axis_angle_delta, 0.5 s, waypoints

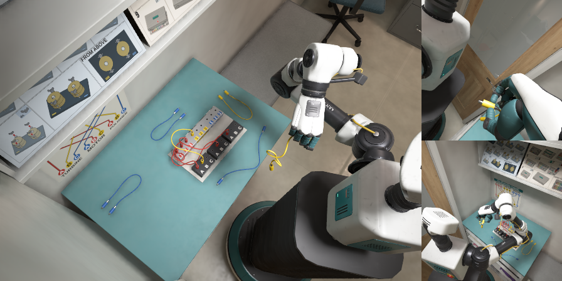R 222 -130 525, -5 13 -99, -4 99 14, 2, tips 18 33 107, 19 57 109, 7 44 67, -10 42 59, -22 41 54. Base. Camera 442 261 1272, 4 -41 -91, -98 -20 5

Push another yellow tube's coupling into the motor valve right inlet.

position: 0.1 0.0 0.0; rotation: -0.91 0.24 -0.35 0.1; gripper: 0.0; thumb: 0.1 0.3 -0.1; index: 0.1 -0.5 -0.3; middle: 0.0 0.0 0.0; little: 0.0 0.0 0.0
base: 0.0 0.1 0.0
